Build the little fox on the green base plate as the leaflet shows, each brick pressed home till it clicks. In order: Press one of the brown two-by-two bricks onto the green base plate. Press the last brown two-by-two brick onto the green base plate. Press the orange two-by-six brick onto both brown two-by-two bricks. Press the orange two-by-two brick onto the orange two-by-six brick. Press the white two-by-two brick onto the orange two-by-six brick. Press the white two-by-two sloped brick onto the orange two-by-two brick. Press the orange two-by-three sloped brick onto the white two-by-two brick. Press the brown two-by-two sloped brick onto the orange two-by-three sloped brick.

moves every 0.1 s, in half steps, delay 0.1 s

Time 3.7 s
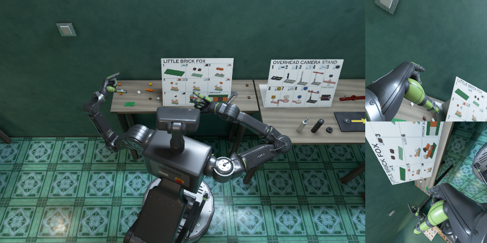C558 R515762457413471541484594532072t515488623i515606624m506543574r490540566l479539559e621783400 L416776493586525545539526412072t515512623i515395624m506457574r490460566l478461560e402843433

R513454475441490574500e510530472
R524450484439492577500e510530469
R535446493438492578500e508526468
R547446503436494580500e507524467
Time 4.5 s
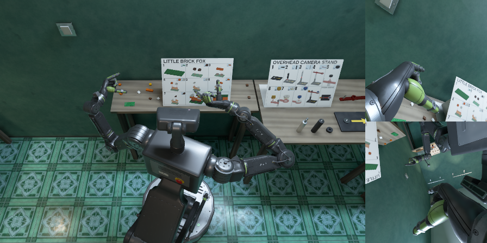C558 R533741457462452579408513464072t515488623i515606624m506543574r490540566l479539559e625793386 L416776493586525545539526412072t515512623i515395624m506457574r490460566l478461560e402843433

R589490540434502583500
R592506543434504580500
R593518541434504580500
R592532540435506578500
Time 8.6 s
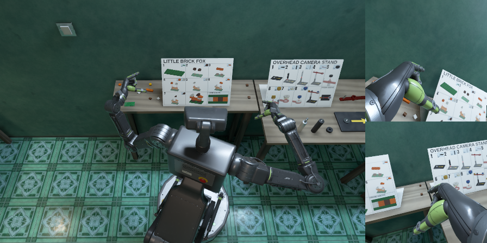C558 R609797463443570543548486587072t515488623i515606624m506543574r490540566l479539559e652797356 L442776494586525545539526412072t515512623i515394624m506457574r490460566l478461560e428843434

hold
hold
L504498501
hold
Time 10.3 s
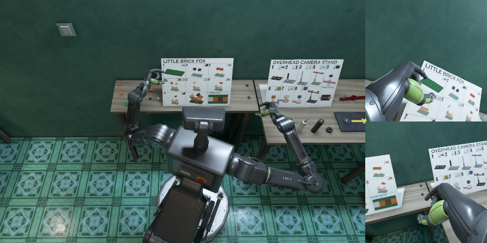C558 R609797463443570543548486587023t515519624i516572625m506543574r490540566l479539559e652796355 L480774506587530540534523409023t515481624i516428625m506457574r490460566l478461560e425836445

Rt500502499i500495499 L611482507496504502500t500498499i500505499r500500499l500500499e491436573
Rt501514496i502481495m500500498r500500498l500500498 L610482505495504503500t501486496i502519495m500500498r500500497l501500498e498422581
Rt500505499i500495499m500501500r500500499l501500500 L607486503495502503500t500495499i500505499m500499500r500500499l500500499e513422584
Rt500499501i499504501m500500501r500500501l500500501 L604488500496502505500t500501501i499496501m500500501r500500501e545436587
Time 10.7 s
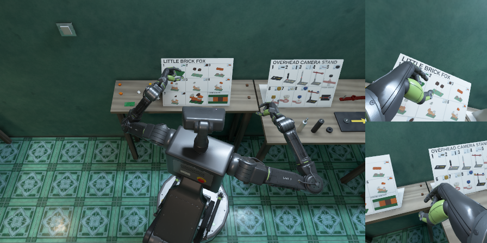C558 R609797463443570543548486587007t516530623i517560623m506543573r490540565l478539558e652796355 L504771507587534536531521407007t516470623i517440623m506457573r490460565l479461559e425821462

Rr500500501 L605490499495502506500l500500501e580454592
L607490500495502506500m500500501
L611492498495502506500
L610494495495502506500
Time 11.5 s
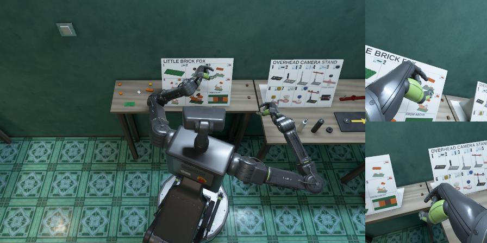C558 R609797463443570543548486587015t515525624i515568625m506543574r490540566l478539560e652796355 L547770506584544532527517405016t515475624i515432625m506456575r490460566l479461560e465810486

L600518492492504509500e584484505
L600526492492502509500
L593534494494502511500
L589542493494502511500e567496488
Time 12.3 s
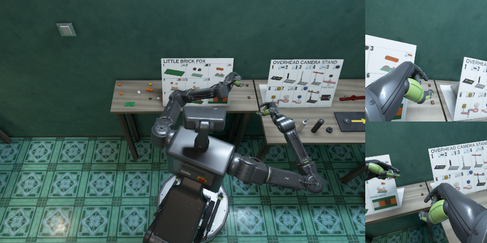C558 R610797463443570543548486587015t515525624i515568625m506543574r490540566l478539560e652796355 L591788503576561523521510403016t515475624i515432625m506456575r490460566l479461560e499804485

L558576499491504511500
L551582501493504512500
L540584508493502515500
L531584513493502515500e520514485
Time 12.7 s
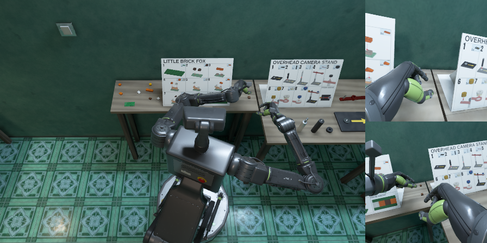C558 R610797463443570543548486587015t515525624i515568625m506543574r490540566l478539560e652796355 L602804503571568518518506402016t515475624i515432625m506456575r490460566l479461560e505808481

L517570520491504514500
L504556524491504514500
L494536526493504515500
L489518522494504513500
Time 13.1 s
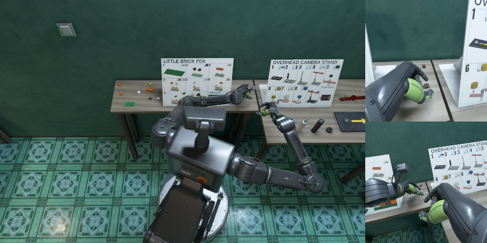C558 R610797463443570543548486587015t515525624i515568625m506543574r490540566l478539560e652796355 L607822508562577511515502401016t515475624i515432625m506456575r490460566l479461560e508810479

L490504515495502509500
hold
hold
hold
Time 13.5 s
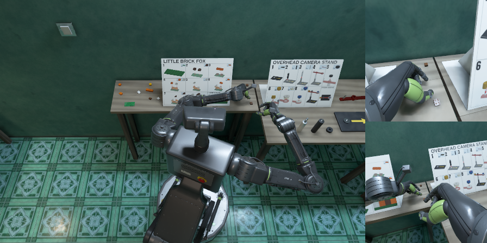C558 R610797463443570543548486587015t515525624i515568625m506543574r490540566l478539560e652796355 L605823510558581508513500401016t515475624i515432625m506456575r490460566l479461560e508809479

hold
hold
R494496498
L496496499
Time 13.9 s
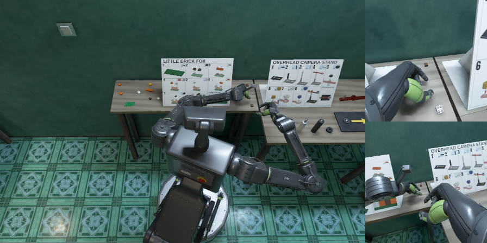C558 R610797463443570543548486587015t515525624i515568625m506543574r490540566l478539560e652796355 L605823510558581508514500401016t515475624i515432625m506456575r490460566l479461560e508809479

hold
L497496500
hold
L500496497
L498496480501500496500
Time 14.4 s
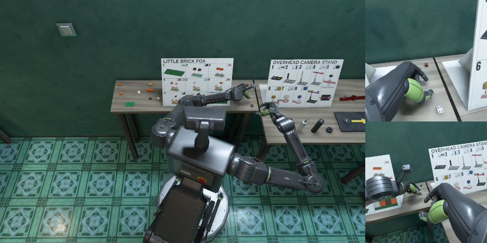C558 R609797463443570543548486587015t515525624i515568625m506543574r490540566l478539560e652796355 L605823510558581508514500401016t515475624i515432625m506456575r490460566l479461560e508809479

L499492460501502493500
L500496443502504491500
L502498434502504491500e501516493
L503502443502504491500e501516493
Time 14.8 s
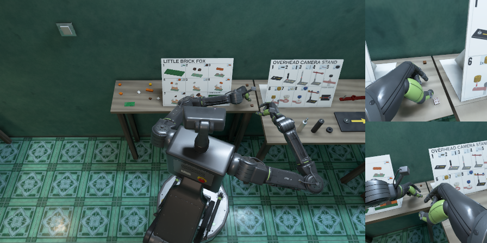C558 R609797463443570543548486587015t515525624i515568625m506543574r490540566l478539560e652796355 L606822503562578508512500401016t515475624i515432625m506456575r490460566l479461560e507812479

L502504460500502490500e498516493
L499504479
L498500493
hold
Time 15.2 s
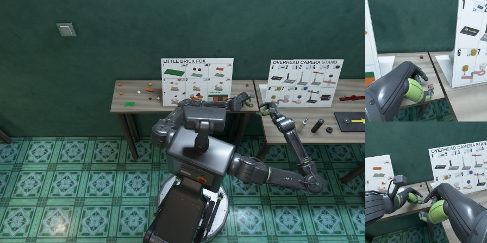C558 R609797463443570543548486587015t515525624i515568625m506543574r490540566l478539560e652796355 L607823494566574507511500401016t515475624i515432625m506456575r490460566l479461560e507815477

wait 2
L503504503501500498500
L508514506
L513520506
L513518503
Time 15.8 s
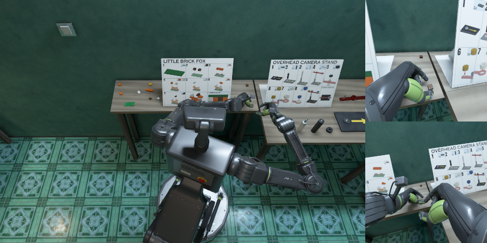C558 R609797463443570543548486587015t515525624i515568625m506543574r490540566l478539560e652796355 L608825495567574508511500401016t515475624i515432625m506456575r490460566l479461560e507816476

L508512499
L503504500
L498500499
L497500500
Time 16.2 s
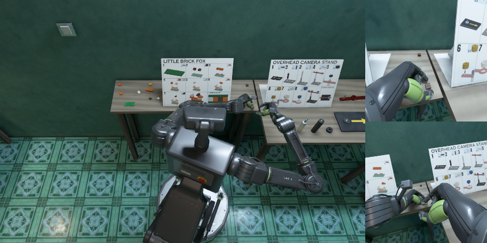C558 R609797463443570543548486587015t515525624i515568625m506543574r490540566l478539560e652796355 L610828495567574508511501401016t515475624i515432625m506456575r490460566l479461560e508816476

L497502500
hold
L497500497
L497500497
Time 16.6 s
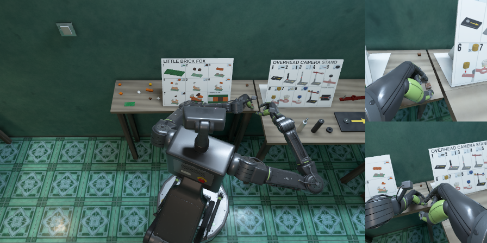C558 R609797463443570543548486587015t515525624i515568625m506543574r490540566l478539560e652796355 L610829496567574508511500401016t515475624i515432625m506456575r490460566l479461560e508817476

hold
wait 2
L498498499
L498500499
L498502499
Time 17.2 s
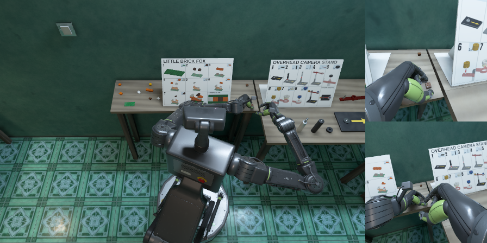C558 R609797463443570543548486587015t515525624i515568625m506543574r490540566l478539560e652796355 L610829495567574508511500401016t515475624i515432625m506456575r490460566l479461560e508817475

L497502500
L497502500
L497502500
Lt499500500
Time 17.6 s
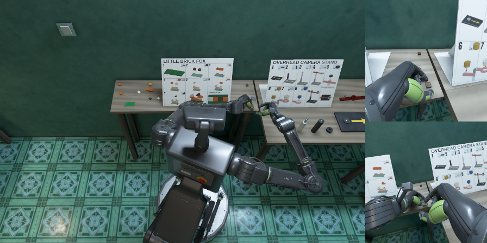C558 R609797463443570543548486587015t515525624i515568625m506543574r490540566l478539560e652796355 L610830495567574508511500401016t516475624i515432625m506456575r490460566l479461560e508818475

L500500500500498500500
Lt498500500
hold
Lt498497500i499502500
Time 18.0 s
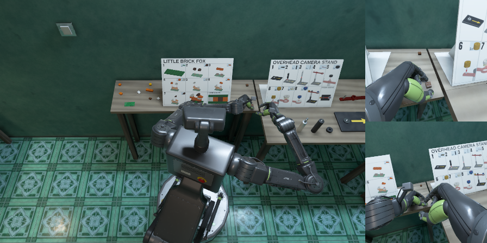C558 R609797463443570543548486587015t515525624i515568625m506543574r490540566l478539560e652796355 L610830495567574508511500401015t516475624i515432625m506456575r490460566l479461560e508818475

L499500502t499495500i500503500
L499498504i500504500
Lt499495500i500504500
Lt499495500i500504500
Li500504500
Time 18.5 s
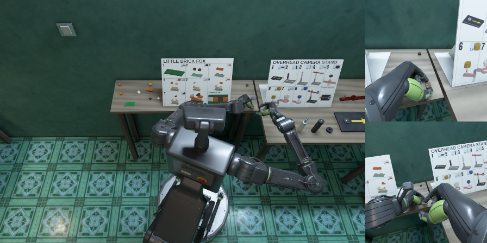C558 R609797463443570543548486587015t515525624i515568625m506543574r490540566l478539560e652796355 L610830496567574508512500401010t516471625i515436625m506456574r490460566l479461560e508817475

Lt499495499i500504500
Lt499495499i501504500
Lt499497499i500502499
Lt500492498i501507498m500500498r500500498l500499499
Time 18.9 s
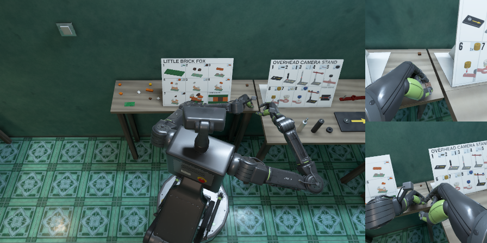C558 R609797463443570543548486587015t515525624i515568625m506543574r490540566l478539560e652796355 L610830496567574508512500401004t516467625i516439626m506456574r490460566l479461560e508817475

Lt500488496i501511496m500500497r500500497l501500497
Lt500492498i501507498m500500497l501500497
Lt500494498i501505498m500500497r500500497l501500497
L496480499501508498500m500500497r500500497l500500497
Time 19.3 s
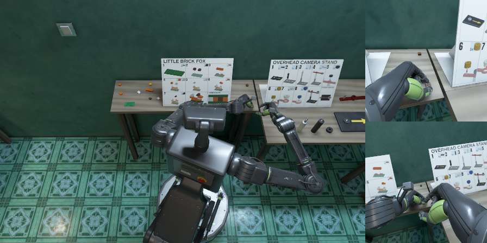C558 R609797463443570543548486587015t515525624i515568625m506543574r490540566l478539560e652796355 L610830496567574508512500401003t516466624i516440625m506456572r490460564l479461557e508817475

L492456501501516498500m500500497r500500497
L473430501501520498500m500500497r500500497l500499498
L452416499503522500500e456470534
L430416497503522500500m500500497r500499499l500499499e438470537
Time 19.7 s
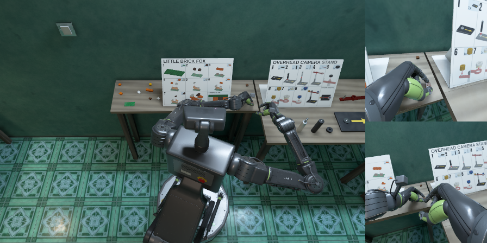C558 R609797463443570543548486587015t515525624i515568625m506543574r490540566l478539560e652796355 L608822496568574502502501400004t516466624i516440625m506456568r490460560l479461554e505815478

L414426497501522498500t500493498i501507498r499499499l500499499e424476535
L404436496501522498500t500492498i501508498m500500497r499499498l500499499e413482529
L402440496501522498500t501490497i501509497l500499498e411484522
L402440496501520498500t501489497i501511497m500499498r500499498e411482517
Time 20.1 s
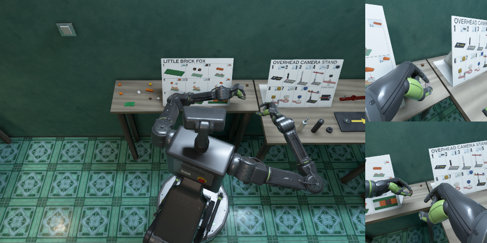C558 R609797463443570543548486587015t515525624i515568625m506543574r490540566l478539560e652797355 L591806495568573493487503401004t516466624i516440625m506456565r490459558l478459553e489810485

L402442496501520498500t502487496i502512496
L404444496503522500500m500499499r500499499
L409446497501522498500i502512496m500500499r500499499
L422452497501522498500t501487496
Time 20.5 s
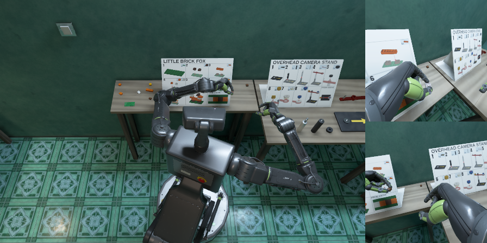C558 R609797463443570543548486587015t515525624i515568625m506543574r490540566l478539560e652796355 L571794494567573484472505404003t516466624i516440625m506455563r490458557l478459551e470806488

L434462498501522498500r500499499
L450470500501522498500t501489496i502510496
L467480502500520497500t501493498i501506498
L483488502500514497500t500495499i500504499m500500501r500500501
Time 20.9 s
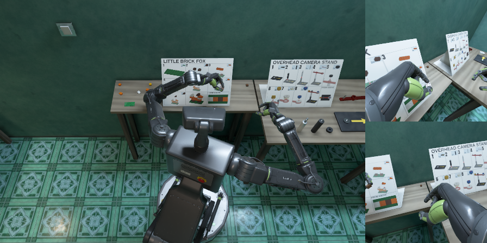C558 R609797463443570543548486587015t515525624i515568625m506543574r490540566l478539560e652796355 L556785493564572474457507410003t516466624i516440625m506455563r490457556l478459551e457803487

Ll500500501
L498498499t501495499m500500502
Li501506498r500500501
hold
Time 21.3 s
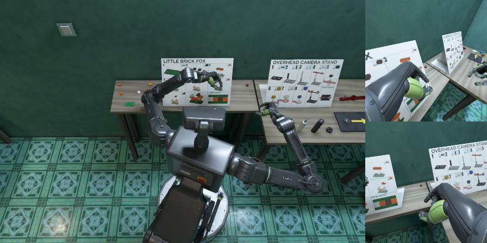C558 R609797463443570543548486587015t515525624i515568625m506543574r490540566l478539560e652796355 L554784493563571470451507413004t516466624i515439625m507455564r490457557l478459552e455803486

hold
hold
L498500499
hold
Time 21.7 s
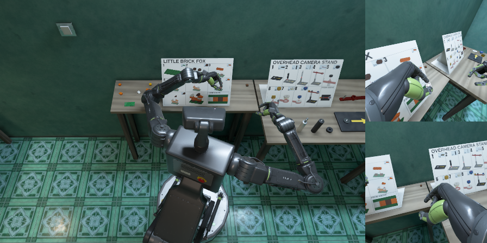C558 R609797463443570543548486587015t515525624i515568625m506543574r490540566l478539560e652796355 L554784493563571470451507413004t516466624i516440625m507455565r490457557l478459552e455803486

hold
hold
B500502502
B498508509
B494519521
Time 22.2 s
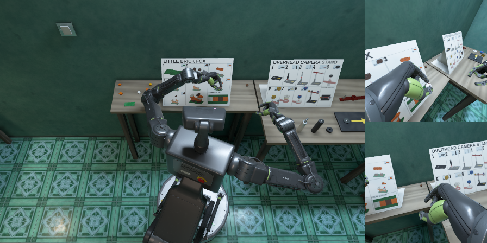C558 R609797463443570543548486587015t515525624i515568625m506543574r490540566l478539560e652796355 L554784494563572471452507413004t516466624i516440625m507455565r490457557l478459552e454804486

L492498501 B490531535
B487542546
B484550556
B482556563
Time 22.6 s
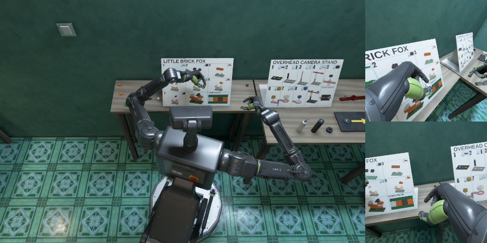C558 R584797474438570536538486592015t515525624i515568625m506543574r490540566l478539560e641797369 L526784498566572478462507408004t516466624i516440625m507455565r490457557l478459552e432804481

B480560568
B479562569
B479562570
B479560568
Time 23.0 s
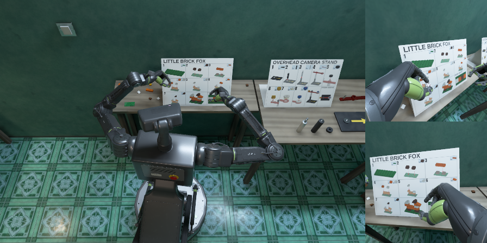C558 R530797487432570521516486598015t515525624i515568625m506543574r490540566l478539560e607796400 L468784498570571494484507402004t516466624i516440625m507455565r490457557l478459552e377804457

B481556564
B484550556
B487541547
B490531535
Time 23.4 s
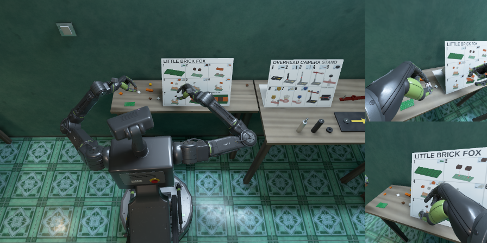C558 R491796489430570510500486599015t515525624i515568625m506543574r490540566l478539560e585796414 L429784490570571505499507400004t516466624i516440625m507455565r490457557l478459552e349804438

B494521524
L507498501500500503500 B497510511
hold
L504500501
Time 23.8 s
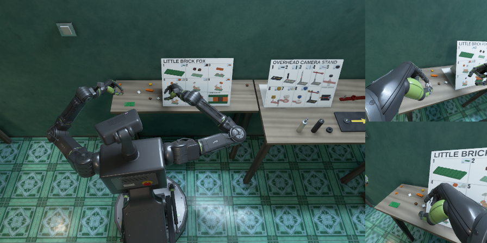C558 R478796488429570506494486599015t515525624i515568625m506543574r490540566l478539560e572796419 L415784485569572509505507400004t516466624i516440625m507455565r490457557l478459552e335803426

hold
hold
hold
hold
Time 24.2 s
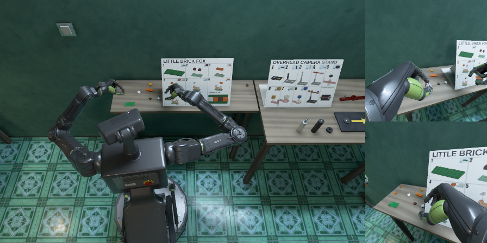C558 R479797488429570506495486599015t515525624i515568625m506543574r490540566l478539560e572796420 L416785485569572509505507400004t516466624i516440625m507455565r490457557l478459552e335803426

hold
Lt500494498
hold
R498498499 L498500499
R483506502506500499500 L495512503
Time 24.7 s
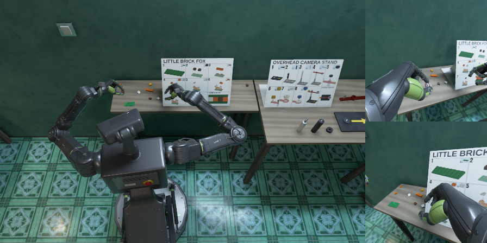C558 R478797488429570506495486599015t515525624i515568625m506543574r490540566l478539560e572796420 L416785485569572509505507400004t516466624i516439625m507455565r490457557l478459552e335803426

R462514508510502500500 L490528509
R436526514513502500500 L483552520499500502500
R412534521514502499500 L477574528
R399536525514502499500 L473588532497500500500
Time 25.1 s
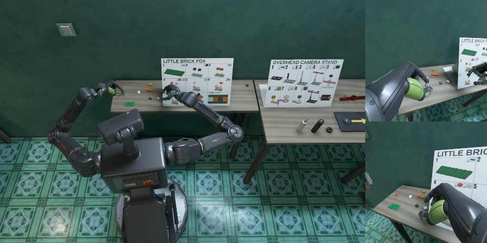C558 R471800490429569511495480598015t515525624i515568625m506543574r490540566l478539560e567803425 L414791487568572508505507400004t516466624i516439625m507455565r490457557l478459552e334807423

R393532526513504500500 L472592534
R396534525513504500500 L474586531t501493498i501506498
R400538523514502499500 L477580528500500503500t501492498i501508498l501500500
R406546523516502500500 L481568520t501490497i501509497m500500499r500500499
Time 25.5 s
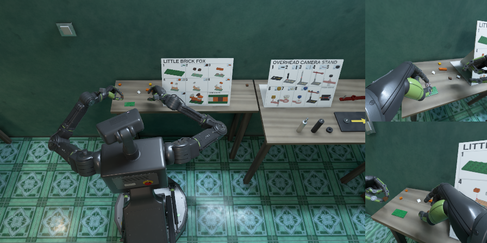C558 R446809497429568519497470595015t515525624i515568625m506543574r490540566l478539560e543822443 L408812495568573507505505400004t516466624i516439625m507455565r490457557l478459552e333818416

R412550521516504500500e419552516 L486558517499498502500t501492498i501508498l500500499
R426548517514504499500 L492542509t501493498i501507498
R441542511514502499500 L497528503499500502500t501494499i501506499
R459532505516502500500 L500514500m500500501r500500501l501500501
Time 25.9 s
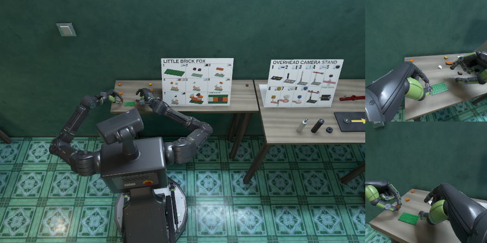C558 R430818502430566527499462592015t515525624i515568625m506543574r490540566l478539560e531829445 L405824499567574507505504400004t516466624i516440625m507455564r490457557l478459551e334821413

R473522501516502500500
R487512500 Lt500494498
R496504499
hold
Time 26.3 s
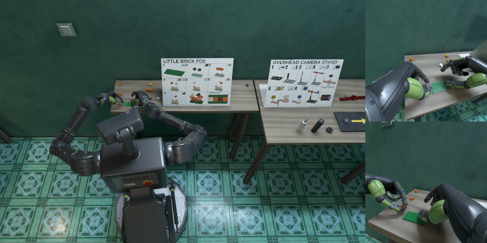C558 R423823503431564533499453588015t515525624i515568625m506543574r490540566l478539560e524836443 L405826499567574506505504400004t517466625i516439625m507455564r490457558l479459552e334821413

hold
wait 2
R503496500
R506496499 L503496500
R506498499
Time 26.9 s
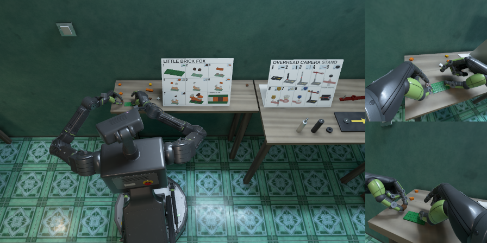C558 R423823503431564533500453588015t515525624i515568625m506543574r490540566l478539560e524836443 L405826499567574506505504400004t516466624i516439625m507455564r490457558l479459552e334821413

hold
hold
hold
R496500502502502501500
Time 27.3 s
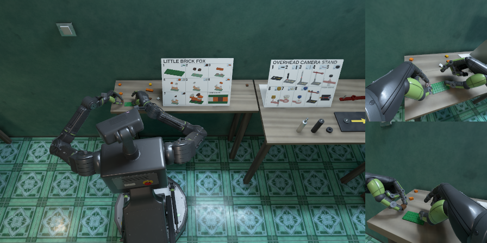C558 R424823503431564533500453588015t515525624i515568625m506543574r490540566l478539560e525836443 L405825499567574506505504400004t516466624i516439625m507455564r490457558l479459552e334821413

R489504504
R489508504
R496512502
R500510497
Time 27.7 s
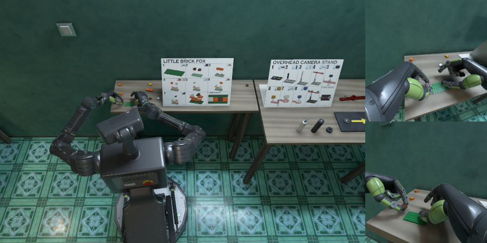C558 R422825504430563534501453588014t516526624i515568625m506543574r490540566l478539560e523837442 L405825499567574506505504400004t516466624i516439625m507455564r490457558l479459552e334821413

R503508497
R501506498 L501498498
Rt498496501 L501498498
Rt497495501
hold
Rt496494501
hold
Rt495493501
hold
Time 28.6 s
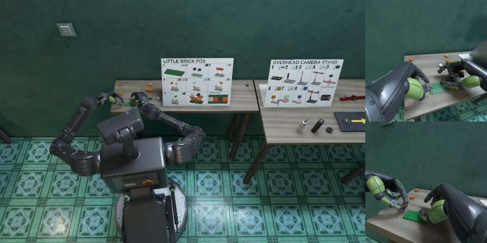C558 R422826504430563534501453588013t517528624i515568625m506543574r490540566l478539560e523837442 L405825499567574506505504400004t516466624i516439625m507455564r490457558l479459552e334821413

Rt495492501
L514500496500498500500
Rt494491501 L531502494500494500500
L536506494500492500500
Rt494490501 L527512496500490500500
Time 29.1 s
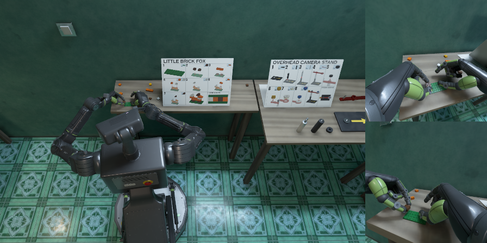C558 R422825504430563534501453588013t516528624i515568625m506543574r490540566l478539560e523837442 L409826498567574508508504400004t516466624i516439625m507455564r490457558l479459552e335822414

R501504498 L514512496
Rt494490501
Rt494489500 L501500498
R501506498 L500502500
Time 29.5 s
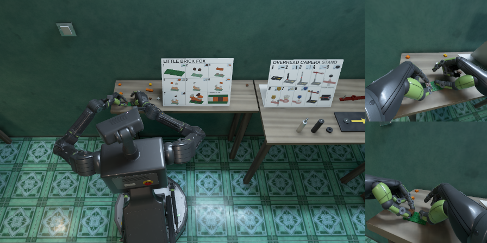C558 R422825504430563534501453588014t516527624i515568625m506543574r490540566l478539560e522837442 L411828498567574510511504401004t516466624i516439625m507455564r490457558l479459552e337824414

hold
Rt494490501 L501500498
R501504498t494490501 L501500498
hold
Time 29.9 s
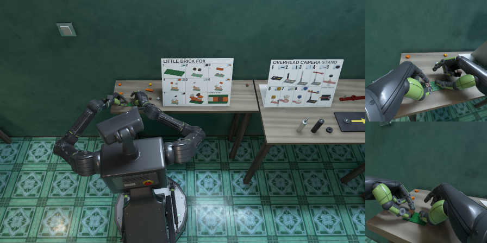C558 R422825504430563534501453588015t515525624i515568625m506543574r490540566l478539560e522837442 L411829498566574510511504401004t516466624i516439625m507455564r490457558l479459552e337825414

Rt494490501
hold
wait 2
Rt494491501 L501500498
R503504497 L501502498
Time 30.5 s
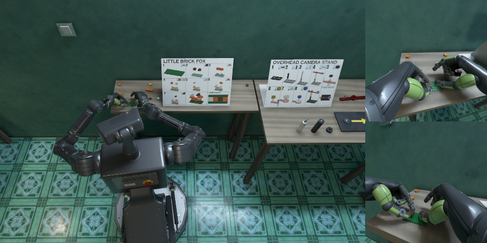C558 R422825504430563534501453588016t515525624i515568625m506543574r490540566l478539560e522837442 L411829498566574510511504401004t516466624i516439626m507455564r490457558l479459552e337825414

Lt501495499i501507498
Rt495491501 L501502498i501508497
R501506498 Lt500493498i501510497r500500499
L501502498t500491497i501510496m500500499l500500499
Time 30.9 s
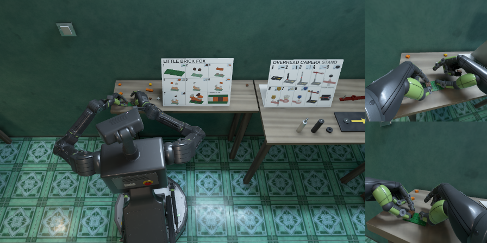C558 R422825504430563534501453588016t514525624i515568625m506543574r490540566l478539560e522837442 L411829498567574511511504401004t517466624i516440625m507455565r490457558l479459552e337825414

Rt496491501 Lt500489496i502511496
R501504498 Lt500487496i502513496r499499499
Li502513496m500500499
hold
